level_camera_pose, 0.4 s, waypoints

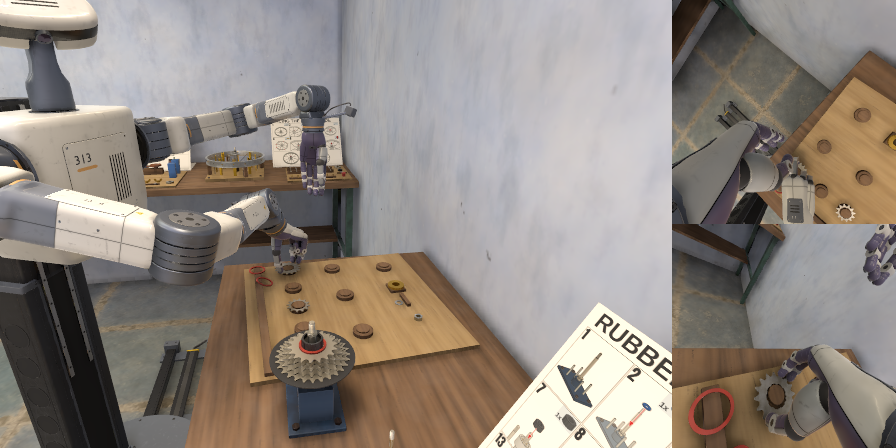R -129 490 964, 2 100 -1, 52 0 85, 51, tips 15 14 124, 23 78 125, 6 81 125, -10 40 58, -21 40 53. L -48 287 1049, -2 74 -68, -3 -68 -74, 31, tips 24 -57 117, 21 -103 125, 4 -103 125, -12 -104 122, -28 -102 103. Base. Camera 526, 0 36 93, 100 0 0
R468623491502600499552500585051t500500500i500500500m500500500r500500500l500500500 L488572512498574432497432426031t500500500i500500500m500500500r500500500l500500500 B500500500

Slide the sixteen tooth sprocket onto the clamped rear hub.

R468617491502600499552500585036t502517498i499492499m500492498r500501499l500501499
